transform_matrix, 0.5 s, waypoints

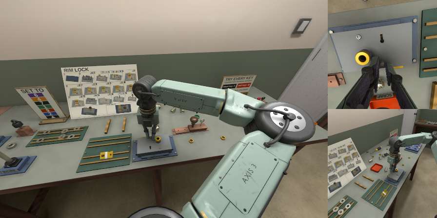R 608 -11 55, 0 0 -100, 14 99 0, 14. Base. Camera 241 -14 490, 78 -13 -61, -16 -99 0
matrix: -0.991 0.135 -0.001 0.608 0.135 0.991 0.003 -0.011 0.001 0.003 -1.000 0.055; gripper: 0.014
base: 0.000 0.000 0.000

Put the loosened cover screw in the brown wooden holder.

matrix: -0.709 0.705 0.001 0.605 0.705 0.709 0.001 -0.015 0.000 0.002 -1.000 0.055
